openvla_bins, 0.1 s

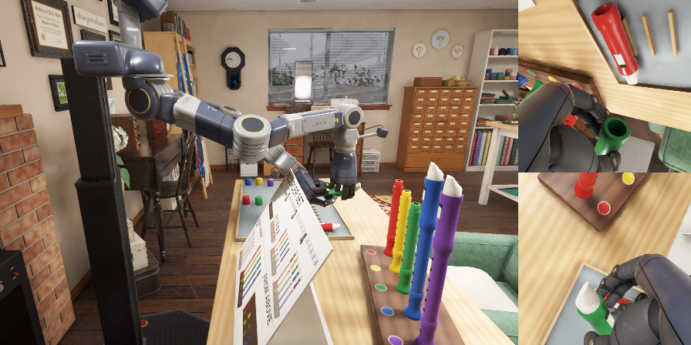R 275 51 992, 11 57 81, -11 82 -56, 36, tips 15 20 125, 24 71 126, 6 70 126, -10 40 66, -21 39 60. L 236 68 1023, 98 13 17, 4 -89 46, 21, tips 14 -29 124, 23 -66 125, 6 -65 125, -10 -43 56, -22 -42 51. Base. Camera 496, -1 -96 -29

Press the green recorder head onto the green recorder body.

128 129 129 128 128 128 69 128 129 128 128 126 128 128 127 128 128 128 128 128 128 128 128 128 128 128 128 128 15 128 128 128 128 128 128 128 128 128 128 128 128 128 128 128 128 128 128
